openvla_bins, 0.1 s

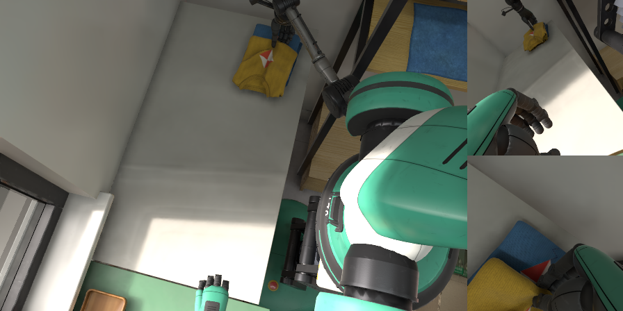R 143 -396 1330, -14 66 74, 30 -69 66, 0, tips 16 38 126, 22 53 126, 3 50 127, -13 47 122, -28 49 110. L -33 363 986, 2 19 98, -14 97 -19, 28, tips 15 -25 124, 21 -68 125, 4 -69 125, -12 -69 122, -28 -71 109. Base. Camera 1199, 0 -33 -94

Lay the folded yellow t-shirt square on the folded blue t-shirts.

129 125 130 131 129 129 0 128 128 128 128 128 128 128 128 128 128 128 128 128 128 128 128 128 128 128 128 128 75 128 128 128 128 128 128 128 128 128 128 128 128 128 128 128 128 128 128
